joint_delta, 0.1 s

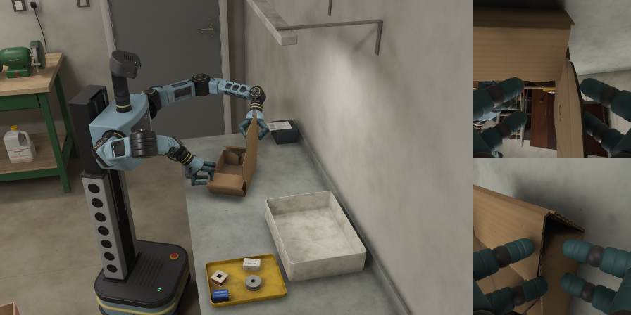R joints 125 31 -128 138 -128 62 116, 432 -71 62, 64 12 -76, -77 -2 -64, 22, tips 19 -22 110, 19 16 109, -19 15 108, -19 -12 104. L joints 94 50 -95 70 -38 74 13, 567 186 136, 2 -77 -64, 100 2 1, 48, tips 19 32 116, 19 -32 116, -19 -33 116, -19 32 116. Torso joints 637. Base. Camera 903 -1667 1222, -18 83 -53, 98 20 -2

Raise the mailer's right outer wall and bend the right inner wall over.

R487496494487497493502485t500506498i500499500m500500500r500497505 L499494500491501504498500t500500500i500500500m500500500r500500500 T499 B500500500
